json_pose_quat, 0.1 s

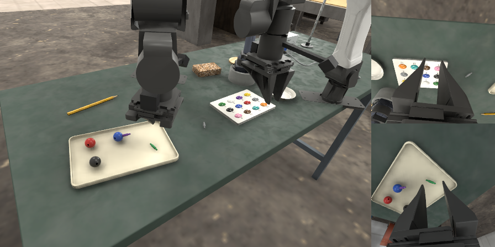R 402 -206 67, 4 -4 -100, 5 100 -3, 34. L 291 45 100, 2 5 -100, 60 -80 -3, 28. Camera 790 -109 375, -78 -9 -61, -16 99 6
{"right": {"position": [0.402, -0.206, 0.067], "rotation": [0.021, 0.024, 0.999, -0.017], "gripper": 0.034}, "left": {"position": [0.291, 0.045, 0.100], "rotation": [0.022, -0.949, -0.314, -0.016], "gripper": 0.028}}

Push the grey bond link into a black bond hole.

{"right": {"position": [0.433, -0.239, 0.065], "rotation": [0.027, 0.058, 0.998, -0.018], "gripper": 0.039}, "left": {"position": [0.301, -0.001, 0.093], "rotation": [0.020, -0.967, -0.252, -0.017], "gripper": 0.019}}
